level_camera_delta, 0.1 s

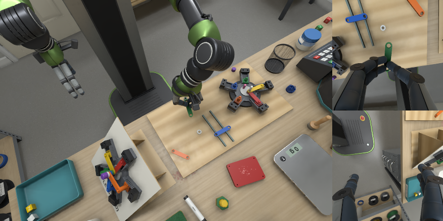R -363 504 361, 15 96 -25, 47 -29 -83, 126, tips 0 -75 146, 12 74 147, -12 74 147. L 29 578 295, 5 100 1, -98 5 -21, 0, tips 0 7 144, 12 -10 146, -12 -10 146. Base. Camera 697, -7 90 42, 100 8 0

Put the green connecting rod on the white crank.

R500500500500500500500i500500500m500500500 L560498530500506501501t500497498i500502499m500504498 B500500500
